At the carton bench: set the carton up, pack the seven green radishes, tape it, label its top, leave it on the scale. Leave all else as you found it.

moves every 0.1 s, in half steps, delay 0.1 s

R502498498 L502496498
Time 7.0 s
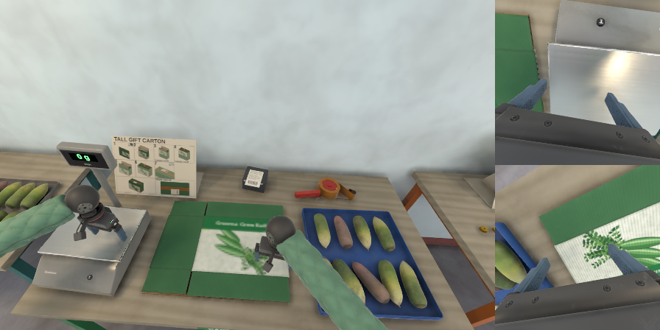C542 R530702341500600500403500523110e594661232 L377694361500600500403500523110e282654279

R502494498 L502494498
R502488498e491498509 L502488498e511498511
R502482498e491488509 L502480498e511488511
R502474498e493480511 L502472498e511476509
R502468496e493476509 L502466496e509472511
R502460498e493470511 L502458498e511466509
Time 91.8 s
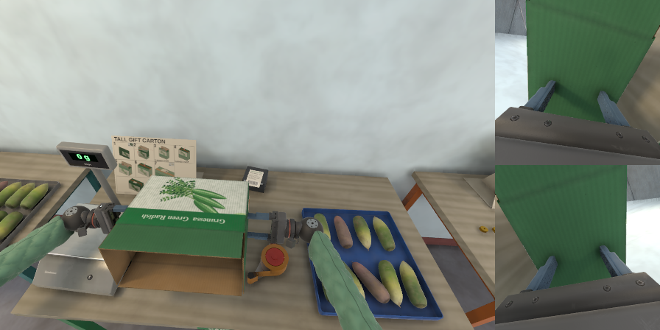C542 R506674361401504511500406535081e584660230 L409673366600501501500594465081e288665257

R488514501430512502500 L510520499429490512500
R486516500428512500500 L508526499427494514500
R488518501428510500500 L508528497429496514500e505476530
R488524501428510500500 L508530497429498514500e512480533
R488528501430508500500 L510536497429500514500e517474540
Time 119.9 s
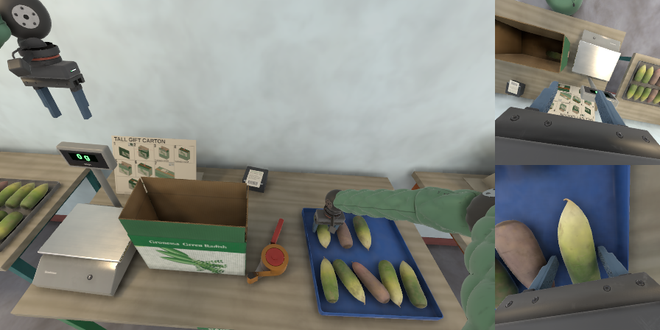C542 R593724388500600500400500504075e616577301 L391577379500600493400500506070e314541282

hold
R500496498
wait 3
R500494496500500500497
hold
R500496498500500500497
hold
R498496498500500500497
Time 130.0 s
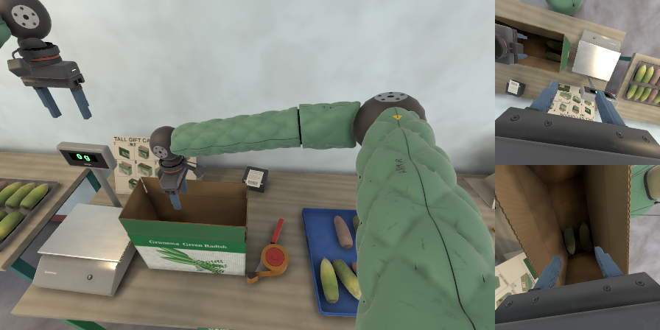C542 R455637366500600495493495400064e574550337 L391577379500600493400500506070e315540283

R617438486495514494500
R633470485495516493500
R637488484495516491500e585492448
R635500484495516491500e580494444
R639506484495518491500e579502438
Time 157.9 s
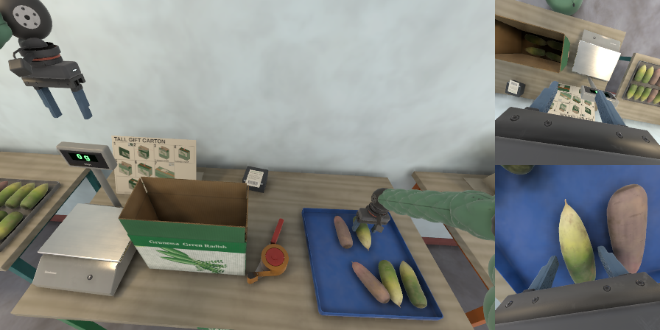C542 R637722386500600500400500508075e621577295 L391577379500600493400500506070e314541282

hold
R500494498
hold
R500494498500500500497
hold
R498494496
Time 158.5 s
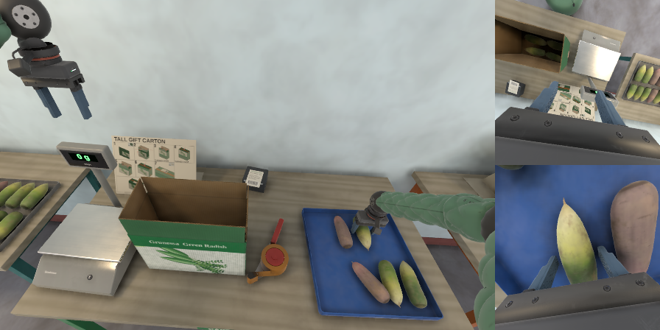C542 R637724386500600500400500508075e620578296 L391577379500600493400500506070e314541282

R498494496500500500497
R500494496500500500497
R500494496500500500497
R498494498502500500497
R498496498502500500497
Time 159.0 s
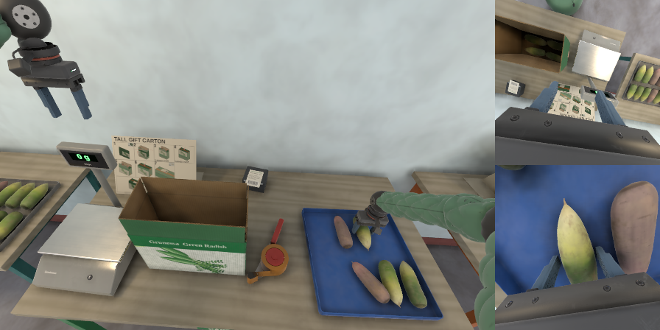C542 R637724386500600500400500508066e620578295 L391577379500600493400500506070e314541282

R500496496500500500497
R500494496500500500497
R498494496500500498497e478514521
R498494496500500498497
R498494500500500500497
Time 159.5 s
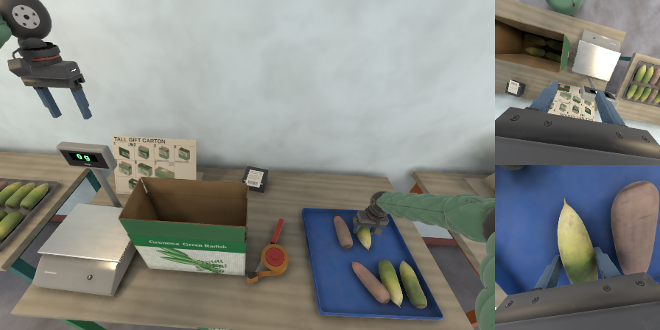C542 R637724386500600500400500508058e620577296 L391577379500600493400500506070e314541282

R500494498500500500497
R498494496500500500497
R500494496500500500497
hold
R500494496500500500497
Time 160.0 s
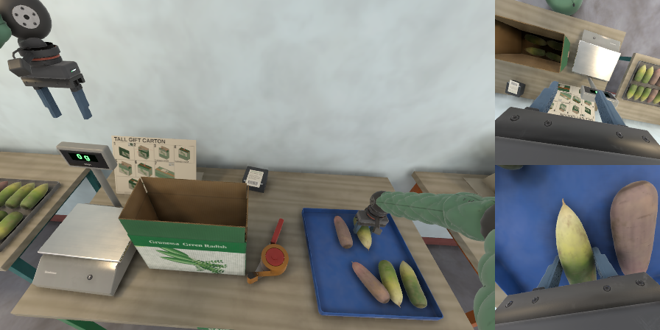C542 R637724386500600500400500508054e620578296 L391577379500600493400500506070e314541282

R498488498
R498460498
R496428496
R485396494500496500500
R467378494500490500500e531440474
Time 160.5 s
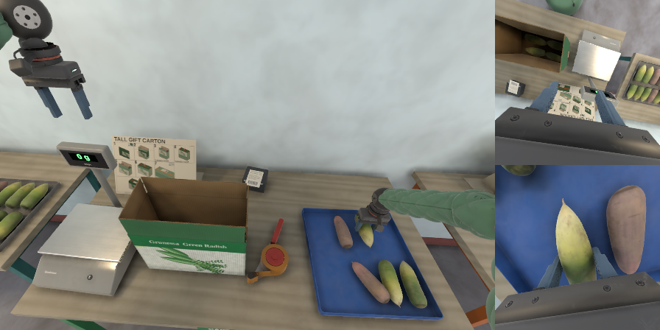C542 R637714386500600500400500508054e626569291 L391577379500600493400500506070e314541282

R441380491500480500500e526444479
R412392488500472500500
R396408486498468500500
R390418487498466502500
R388424487498464502500
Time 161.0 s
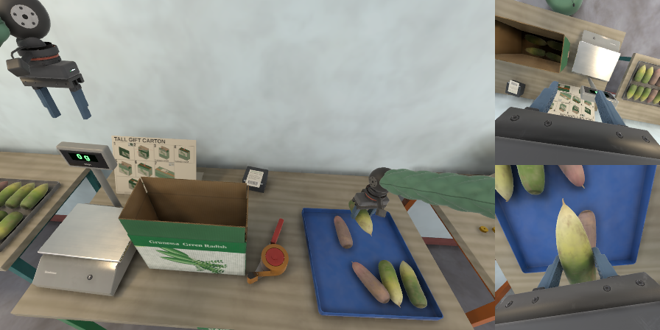C542 R616687383500600500401500485054e635555280 L391576379500600493400500506070e314541282

R386422485498464502500
R387422483498466500500e492486517
R383418483498464500500e488486521
R384418485498464502500e483492530
R384420485498464502500e482490532
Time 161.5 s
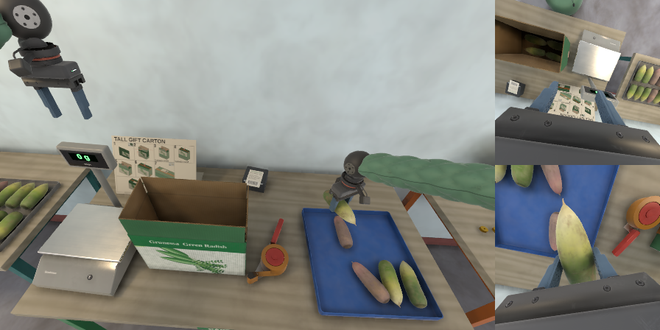C542 R590669380500600499410500457054e636552278 L391577379500600493400500506070e314541282

R388424487498466502500e478488539
R388424485498466502500
R388422485498464502500
R388422485498464500500
R386426485498466500500
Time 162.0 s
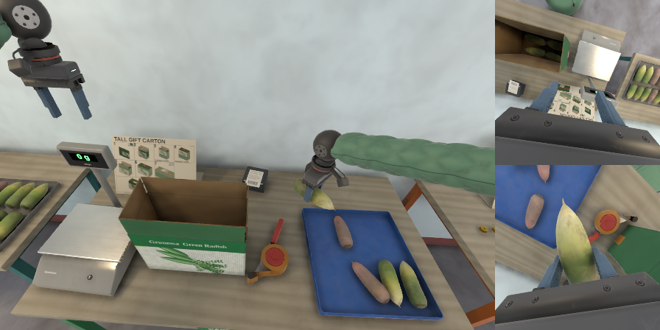C542 R559648377499600498429498430054e633548284 L391577379500600493400500506070e314541282

R383430483500468502500e455486566
R377434484500468502500e448482572
R379444484498470500500e439484578
R375454482498472500500e431488582
R371460483498474502500e425492583
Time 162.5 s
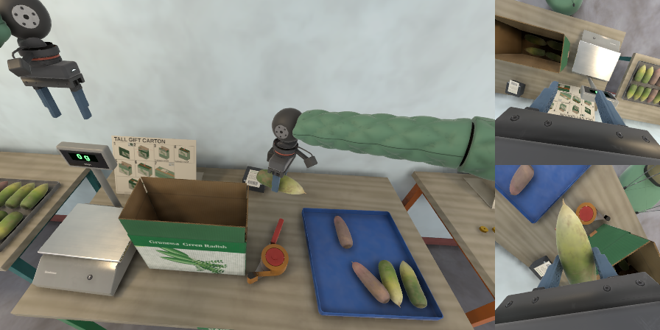C542 R527631374500600497454497411054e624544298 L391577379500600493400500506070e314541282

R367468483500474502500e419492584
R367476481500476502500e409494585
R367484481500480500500e399496586
R369490483500482500500e393500583
R365494481500482502500e388502579
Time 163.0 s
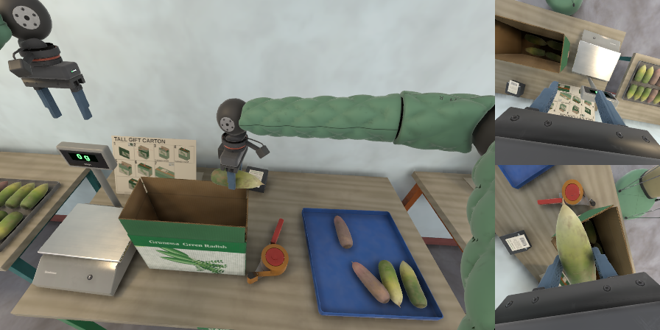C542 R488625370500600496477496403054e598541322 L391577379500600493400500506070e314541283

R367504481498482502500e386510574
R371522483500484502500e383518568
R383546483500484500500e382534562
R410574490500488500500e403544545
R437602493500494502500e415558534
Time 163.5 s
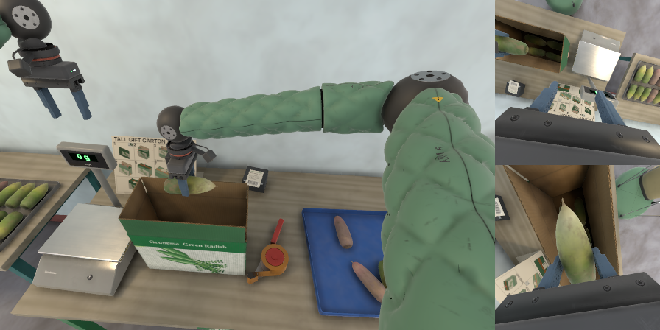C542 R455633366501600495492495400054e571545338 L391576379500600493400500506070e315540283

R463622494500498502500e438572521
R479628496e447576514
R482628498e443576513
R476628499500500500500e433578512
R462624498498500500500e425584509
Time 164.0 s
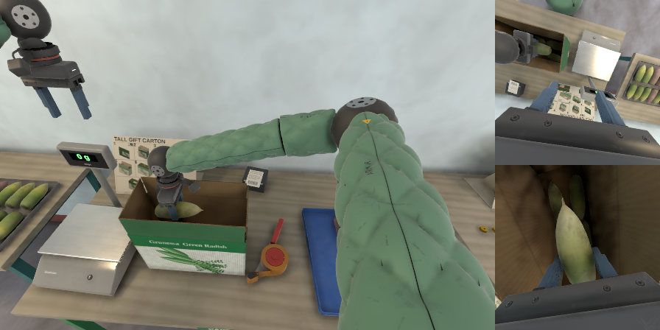C542 R445663366500600495494495400054e560559341 L391577379500600493400500506070e314540283

R453618497e418584505
R457612495500500500500e422582501
R465606496500500500500e429578496
R484594498e445570492
R498578500e459556491
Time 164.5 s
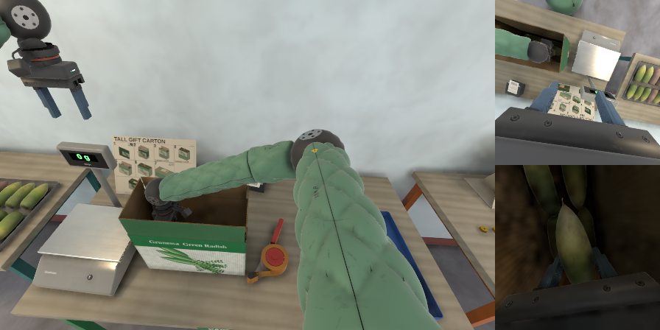C542 R433698365500600492495492400054e540582342 L390577379500600493400500506070e315540283

R506562499e469548490
R504546500e473540491
R504524500e479528494
Re486516498
R502494500500500500500
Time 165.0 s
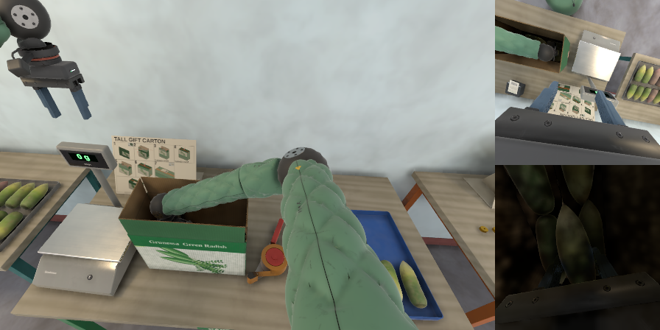C542 R434712365500600493494493400054e537588340 L391577379500600493400500506070e314540283

hold
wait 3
R502496498
hold
R502498498
hold
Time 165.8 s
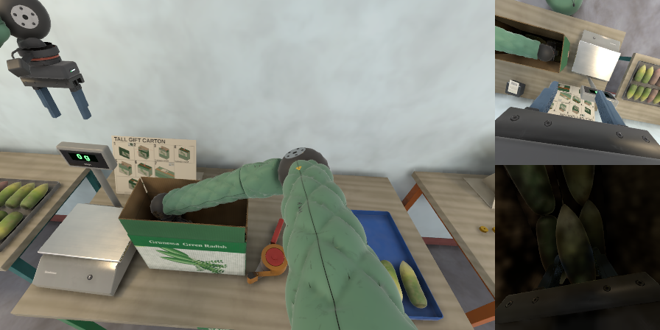C542 R434712365500600493494493400054e538588340 L391577379500600493400500506070e315540283

R502496498
R502494498500500500511
R500496498
hold
hold
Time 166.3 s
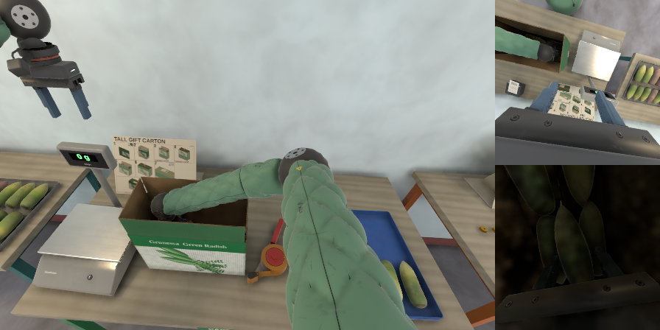C542 R434712366500600492494492400065e538588340 L391577379500600493400500506070e315540283

hold
R502478498
R502446498
R506412499e513458511
R514386498e525442511
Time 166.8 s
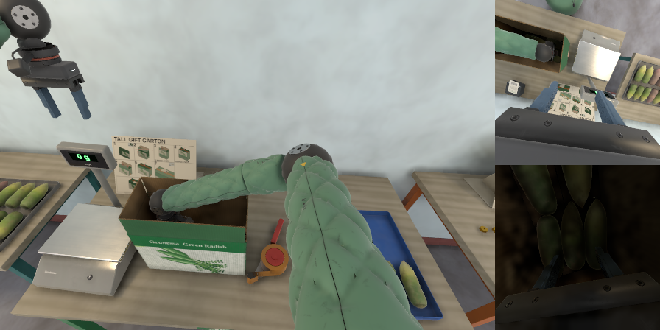C542 R435702366500600493494493400065e541582342 L391577379500600493400500506070e315540283

R528372499502500500500e543436507
R548374498504500500500e559436501
R554374500e562434497
R546370501e552434496
R534366498e542436495
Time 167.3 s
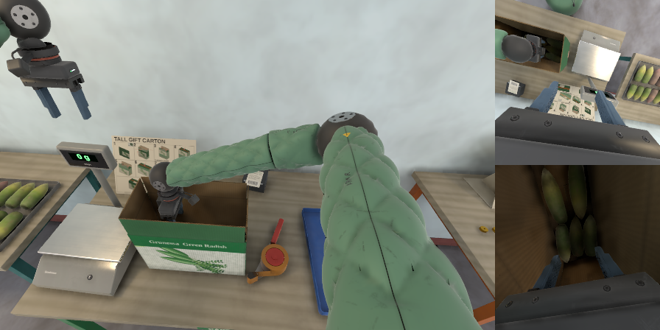C542 R445667366499600495494495400065e559562341 L391576379500600493400500506070e314540283

R524366497500500498500e534442494
R528368497500502498500e533442492
R543374493500504498500e545444485 Le513508511
R573394490498508498500e567458474
R605422486496512496500e584468460
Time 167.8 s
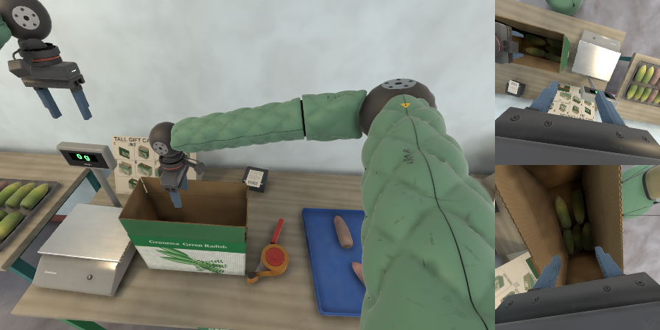C542 R457634365500600495491495401065e576545336 L391577379500600493400500506070e315540283

R627458483496516496500e593486451 Le513504511
R633480485498516496500e596498443
R637496484495518494500e592506439
R633500485495518494500e587504436
R635506484495520494500e581510432
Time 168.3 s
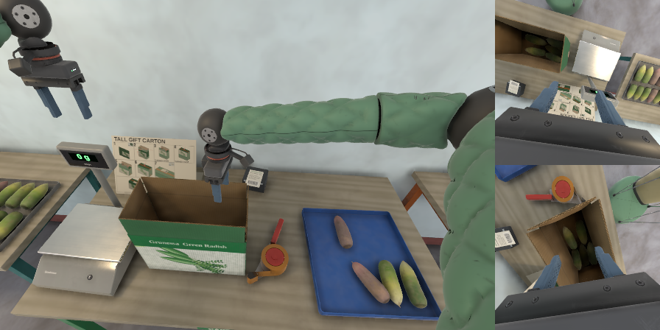C542 R489629361502600492477492403065e599542321 L391576379499600493400500506070e314540283

R635510482495522494500e576514429
R631516483495522494500e567514432
R633522483495526493500e562512430
R631532483495528493500e553512435
R627542483495528493500
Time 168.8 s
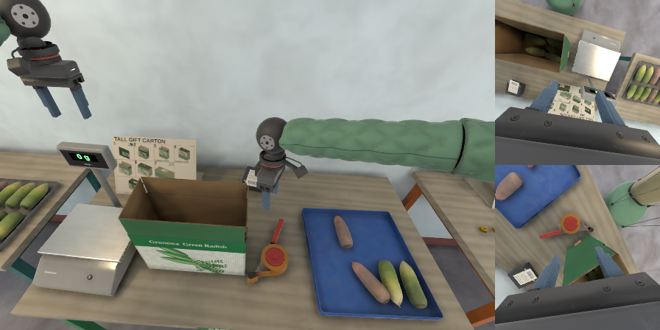C542 R526634357505599487456490411065e623544298 L391576379500600493400500506070e314540282

R625548486493530493500
R621552486493532493500
R619556484493534491500
R619560482493536491500
R619562484493536491500
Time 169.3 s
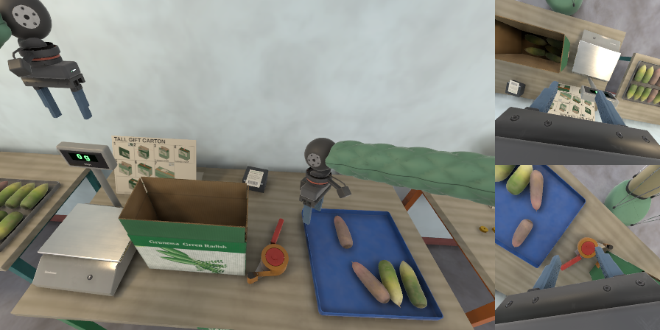C542 R560649354506597478431488428065e636549279 L391577379500600493400500506070e314540282

R619562484495534491500
R613560485495534493500
R615560483493534493500
R615560485493534491500
R613560485495534491500
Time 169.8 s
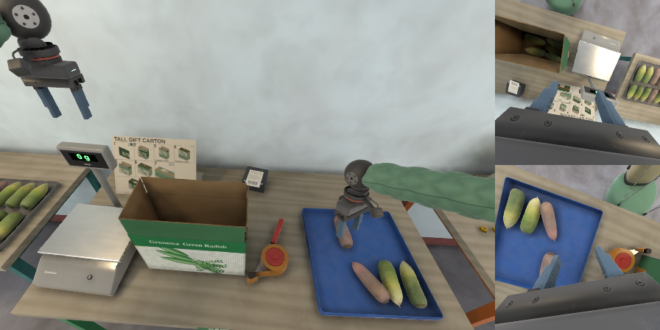C542 R596669349504595469409490459065e642551267 L391576379500600493400500506070e314540282

R613560485495534493500e494506519
R617562484493534493500
R611556489495534491500
R609558483495532491500
R597550487495528493500
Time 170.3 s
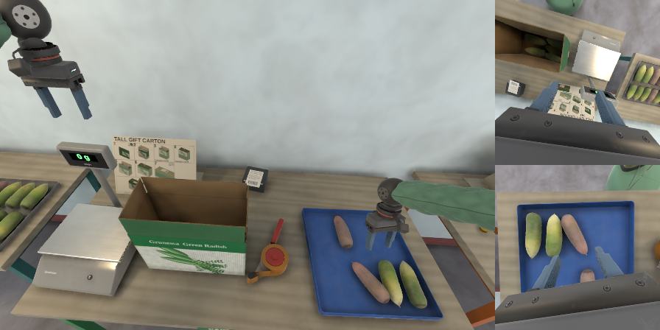C542 R624684346500593463401495488065e642552268 L391577379500600493400500506070e314540282

R585542488495526494500
R569534490497522494500
R557528491497516494500
R536516494500510496500
R512504497
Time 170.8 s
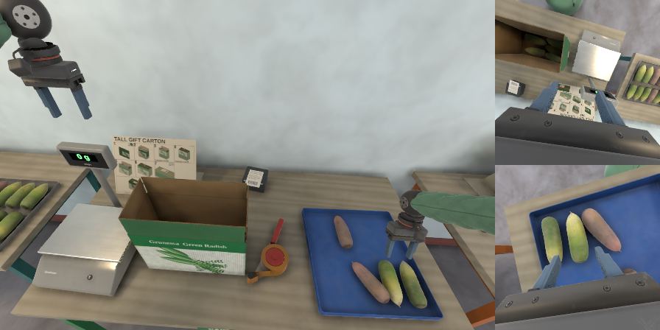C542 R645696344496592460400500509065e639557273 L391577379500600493400500506070e314540282

R502496496
hold
hold
R498496498
hold
R496496498
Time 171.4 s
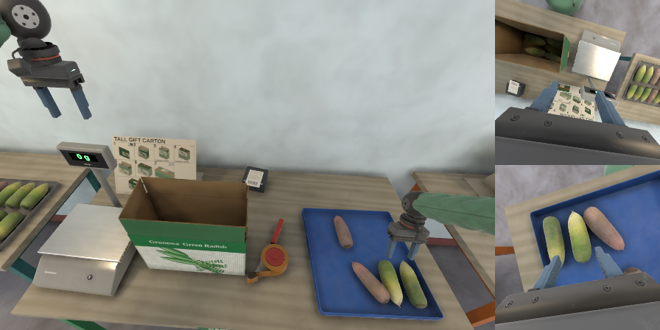C542 R645696344497592460400500509065e639557273 L391577379500600493400500506070e314540282

hold
hold
hold
R496524482500498500500
R492554469500496500500
